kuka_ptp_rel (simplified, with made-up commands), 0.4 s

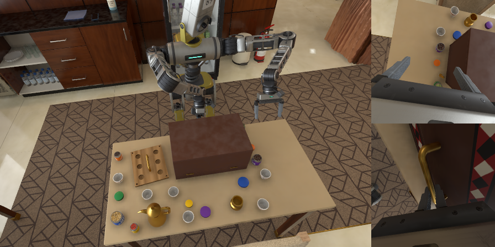R joints 100 -7 -133 120 -126 78 52, 343 -29 90, 57 -15 -81, 82 -1 57, 12. L joints 122 72 -123 117 -102 61 43, 474 314 258, 48 -4 -87, -9 -100 0, 110. Torso joints 448. Base. Camera 1144 -186 1105, -64 6 -77, 16 99 -5

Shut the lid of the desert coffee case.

R: PTP_REL {A1 0.11, A2 -0.03, A3 0.12, A4 0.19, A5 0.12, A6 0.13, A7 0.01}
R: GRIP(25.8)
